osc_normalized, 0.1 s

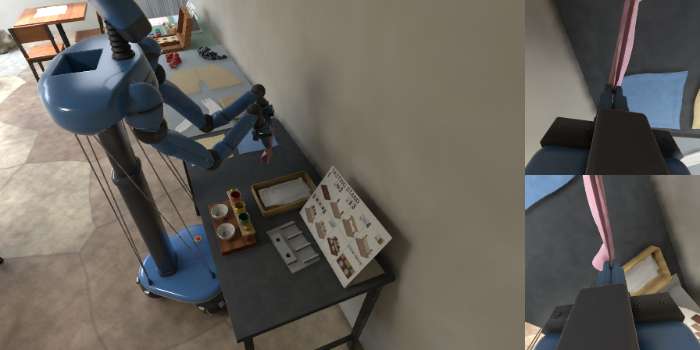R 568 89 1004, 27 2 -96, 92 -30 25, 5. L 623 253 1004, 24 -8 -97, -92 31 -25, 7. Base. Camera 263 -1194 2015, 15 72 -68, 97 -24 -3

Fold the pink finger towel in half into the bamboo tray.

[0.000, 0.000, 0.000, 0.000, 0.000, 0.000, 1.00, 0.000, 0.000, 0.000, 0.000, 0.000, 0.000, 0.89, -0.024, 0.032, -0.068]
